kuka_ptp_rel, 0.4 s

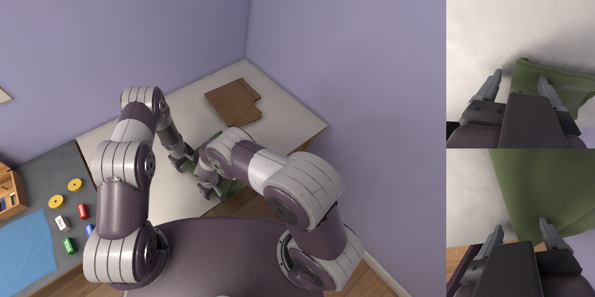R joints -44 38 64 61 -26 18 23, 341 38 811, 10 -10 -99, 70 -70 14, 78. L joints 0 61 20 89 53 7 -6, 465 166 810, 10 -10 -99, 71 -69 14, 78. Torso joints 803. Base. Head 0 58. Camera 12 1 1664, 53 0 -85, 0 -100 0

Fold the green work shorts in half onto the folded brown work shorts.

R: PTP_REL {A1 0.11, A2 0.99, A3 -0.02, A4 -0.77, A5 -0.28, A6 -0.19, A7 0.19}
L: PTP_REL {A1 -0.10, A2 0.32, A3 0.43, A4 -0.69, A5 0.36, A6 -0.05, A7 -0.26}
